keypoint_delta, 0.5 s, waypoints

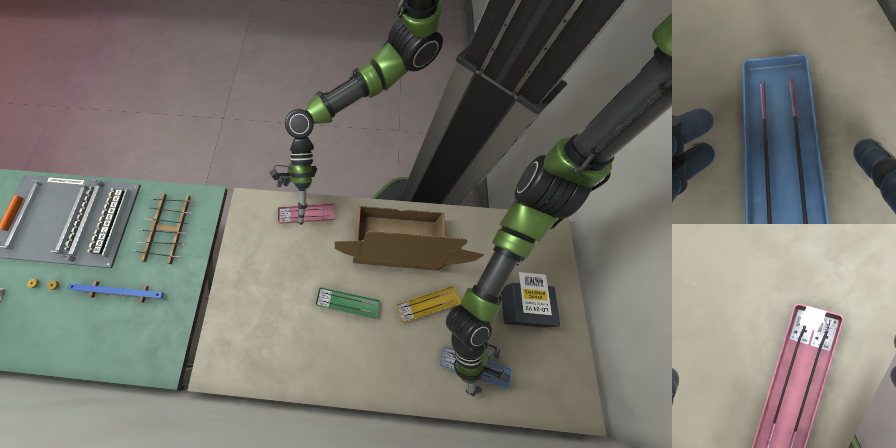R -143 873 406, -32 90 -30, -43 14 89, 126, tips 0 -75 146, 12 74 147, -12 74 147. L 392 947 -68, 59 79 -19, -45 12 -88, 86, tips 0 52 146, 12 -50 147, -12 -50 147. Base. Camera 995, -1 94 35, 100 1 0

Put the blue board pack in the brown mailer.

R500500500500500501500500501 L504529500496501495501500503t500499500i500500500m500500500 B500500500
